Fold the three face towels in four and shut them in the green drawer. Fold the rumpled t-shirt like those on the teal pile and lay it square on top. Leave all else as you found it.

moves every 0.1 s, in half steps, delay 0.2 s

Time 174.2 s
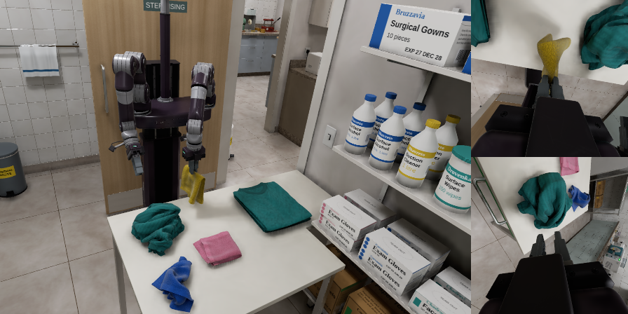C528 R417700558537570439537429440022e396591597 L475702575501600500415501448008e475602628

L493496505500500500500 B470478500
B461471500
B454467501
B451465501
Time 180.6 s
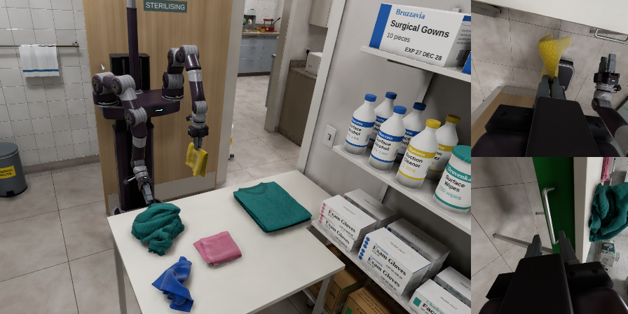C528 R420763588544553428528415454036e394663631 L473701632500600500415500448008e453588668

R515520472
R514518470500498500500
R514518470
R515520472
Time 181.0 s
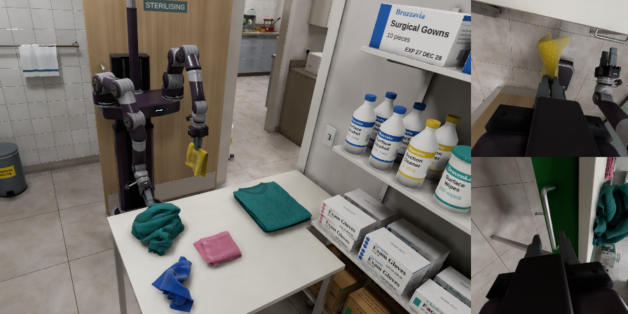C528 R424767581544553428528415455036e392669628 L473701632500600500415500448008e453588668

R515520472
R513518472
R510514478
R507508487
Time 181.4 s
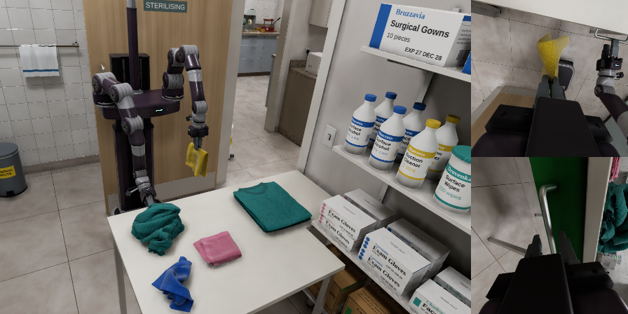C528 R428772575545553428528415455036e390675626 L473701632500600500415500448008e453588668

R503502494498500500500
hold
R500498502500500500500
hold
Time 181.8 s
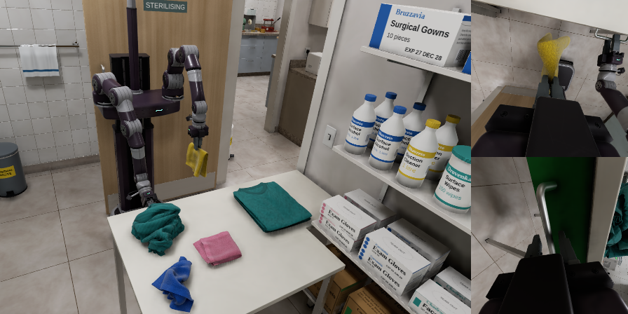C528 R429774572545553428528415455036e389677626 L473701632500600500415500448008e453588668

hold
R498498502500500500464
hold
hold
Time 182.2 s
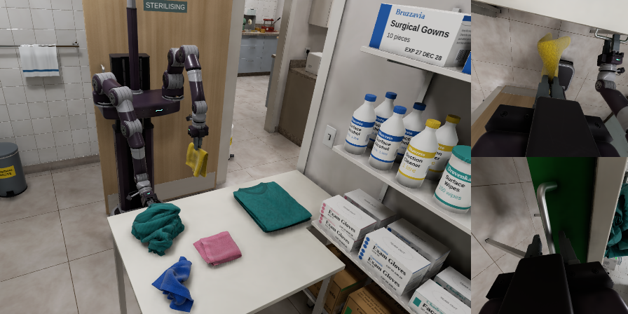C528 R429774572545553428528415455036e389677626 L473701632500600500415500448008e453588668

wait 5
R497502506
R492502513
R485502524
R475502538
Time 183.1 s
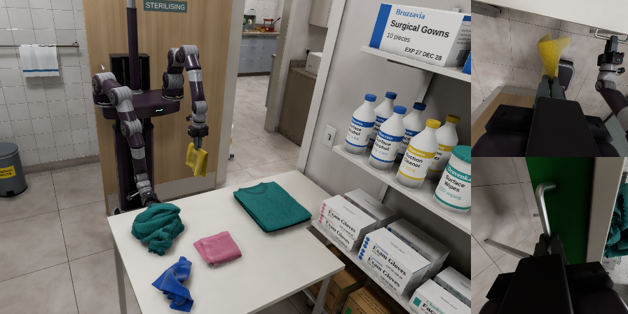C528 R429773571545552427528415456011e389677626 L473701632500600500415500448008e453588668

R469502547
R468500551
R471500547
R471500547
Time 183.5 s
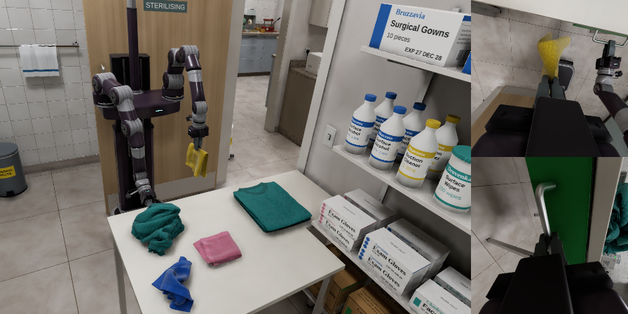C528 R426774576545552427527415456011e389676628 L474701631500600501415500448008e453587668

R471500547
R470500549
R471500547
R471500547
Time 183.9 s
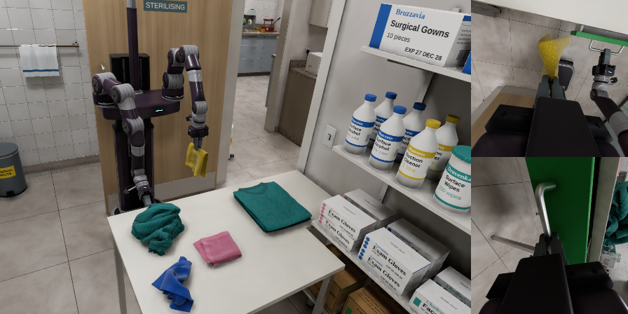C528 R420774586545552427527415456011e390675632 L473701631500600501415500448008e452587668

R471500547
R471500547
R471500547
R471500547
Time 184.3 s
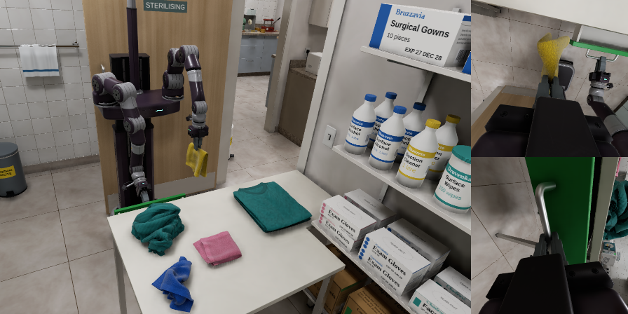C528 R416774593545552427527415456011e391675635 L473701631500600501415500448008e452587668

R471500547
R471500547
R471500547
R471500547
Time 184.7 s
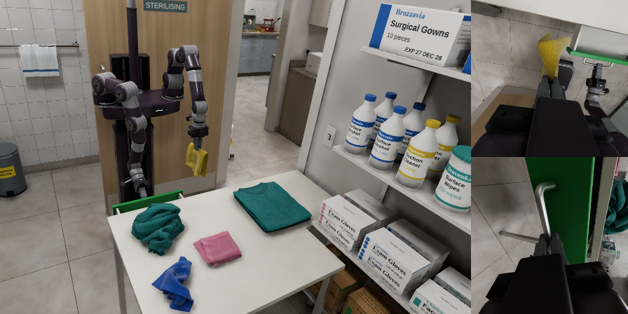C528 R410774602544552427527415456011e391675642 L473701631500600501415500448008e453587668

R471500545
R477500534e506504522
R483500525e514506511 Le500504498
R486500522
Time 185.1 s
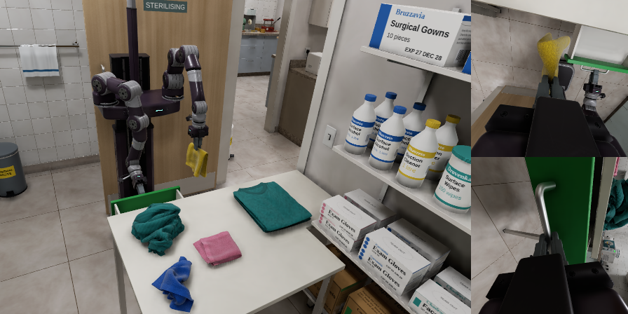C528 R406774610544552427527415456012e393676648 L473701632500600500415500448008e452588668

R488498520
R488498518
R488498518
R486498520
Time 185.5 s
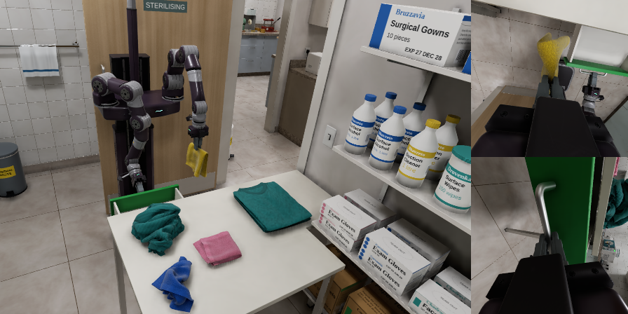C528 R404774612544552427527415455011e394677650 L473701631500600500415500448008e452588668

R500498502500500500500
hold
hold
hold
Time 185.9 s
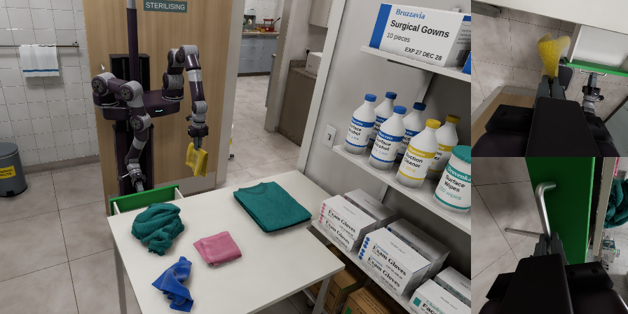C528 R404774612544552427527415456011e394677650 L473701632500600500415500448008e452588668

hold
hold
hold
hold
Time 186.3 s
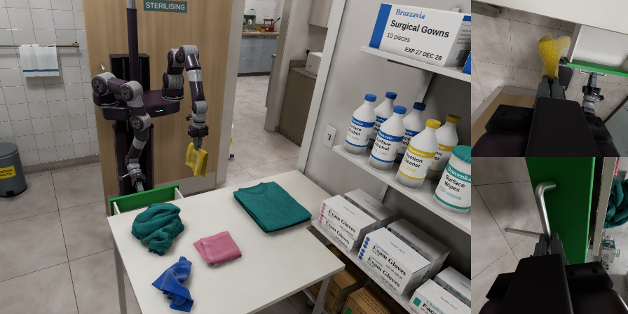C528 R404774612544552427527415455011e394677650 L473701632500600500415500448008e452588668

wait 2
B497500500
B494500500
R497498506 B491500500
B489500500
B487500500
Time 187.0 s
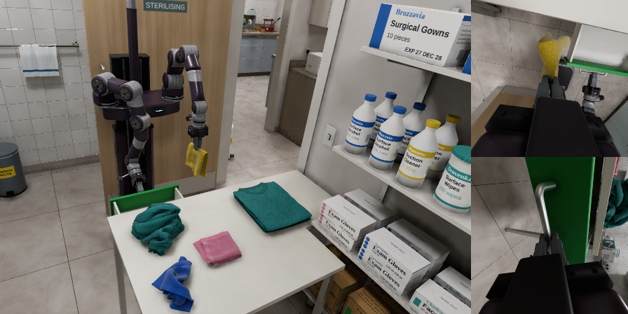C528 R404774612544552427527415456011e394677650 L473701632500600501415500448008e452588669

B486500500
B486500500
B487500500
B489500500
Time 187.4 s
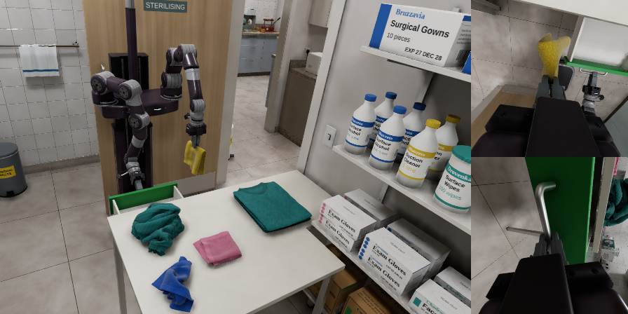C528 R401774618544552427527415456011e390677657 L469701638500600500415500448008e448587675

B491500500
B493500500
B495500499
hold
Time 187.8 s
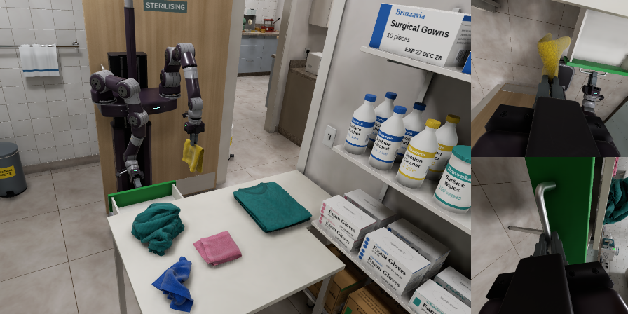C528 R398774622544552427527414456011e388677660 L467701642500600500415500448008e446588678

hold
hold
R500498502500500500500
hold
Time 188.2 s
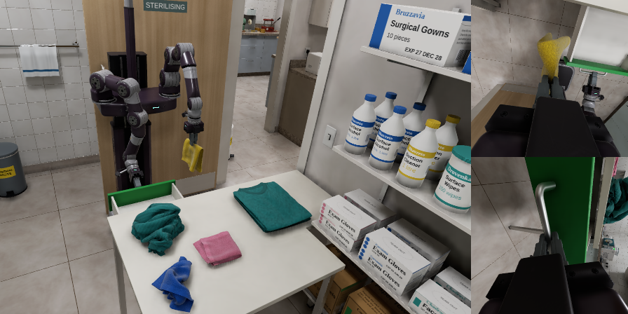C528 R398774623544552427527414456011e387677661 L466701643500600500414500448008e445588679

R500498502500500500524
hold
hold
hold
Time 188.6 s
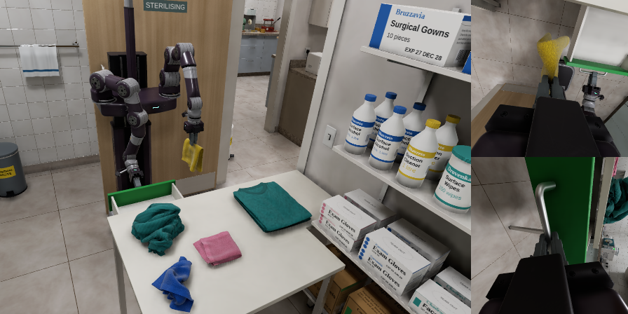C528 R398774623544552427527414456034e387677661 L466701643500600500414500448008e445588679

hold
hold
hold
R498498502506500503500
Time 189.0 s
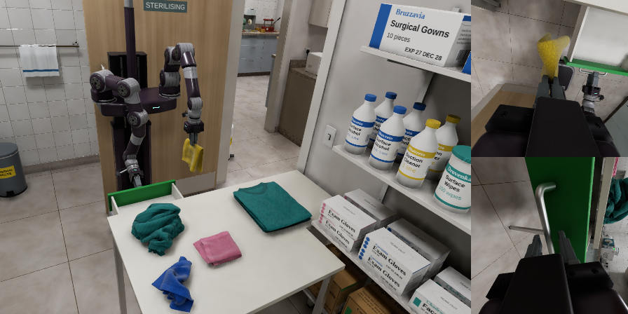C528 R398774623544552427527415456035e387677661 L466701643500600500414500448008e445588679

R495498505513500507500
R493498507520500512500
R492496511524498515500
R489488516524498513500
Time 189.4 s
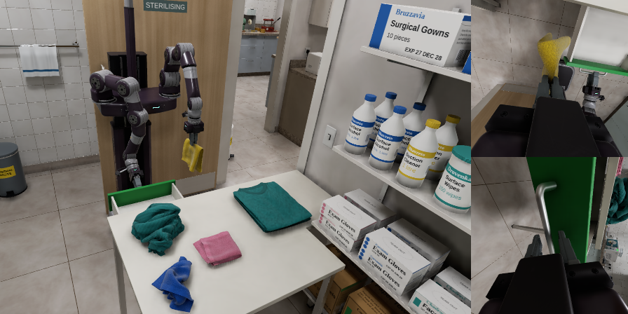C528 R397774624542558430530419450035e389672658 L466701643500600500414500448008e445588679

R486480520522500512500
R486474520520500512500
R486466518518500512500
R488454508511500506500
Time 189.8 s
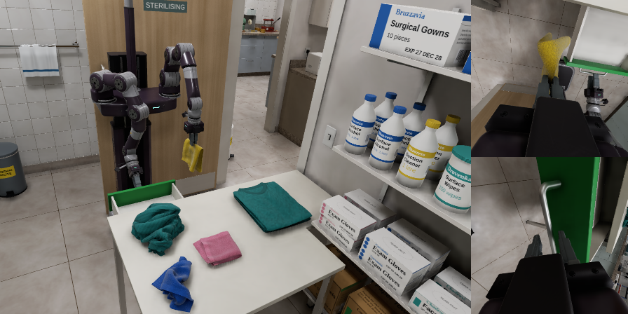C528 R395771627536573442538432438035e392661652 L466701643500600500414500448008e445588679

R487444495506500503500
R481430482
R475422473
R471420468
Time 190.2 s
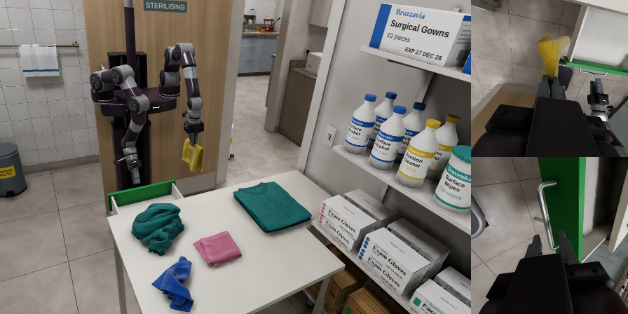C528 R392760628532579448542439433035e391647646 L466701643500600500414500448008e445588679

R472418466496500497500
R472422462494500497500
R475424459493500497500
R476426453491502494500
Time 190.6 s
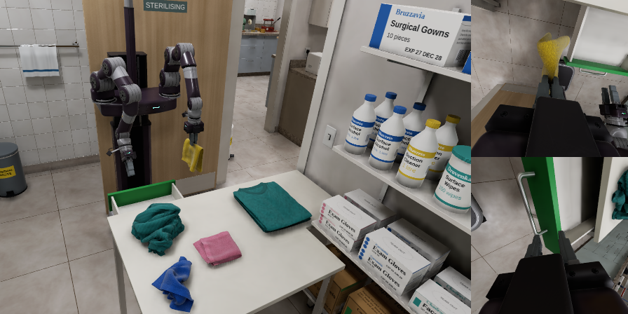C528 R387745622533579448541439433035e385634637 L466701643500600500414500448008e446588679

R475426449491502494500
R476428445491500494500
R476428443491500494500
R477428441491500496500
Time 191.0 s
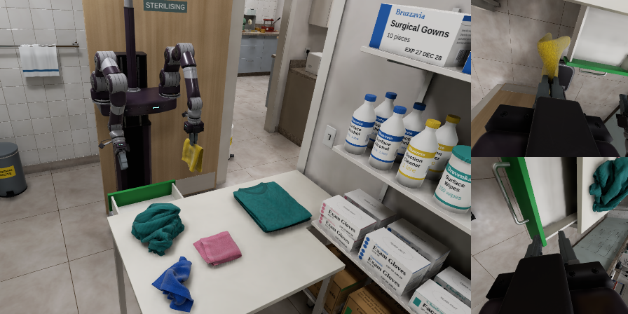C528 R380727611535575444539434436035e368616627 L466701643500600500414500448008e446588679

R477428439491500496500
R477428437493500495500
R477428437493500495500
R477430441493500497500
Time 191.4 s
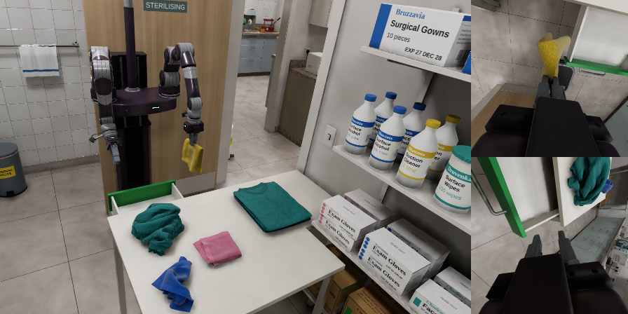C528 R375711597538570439537429440035e354601625 L466701643500600500414500448008e446588679

R476432443493500497500
R480444456493502497500
R487462471494502497500
R494480487
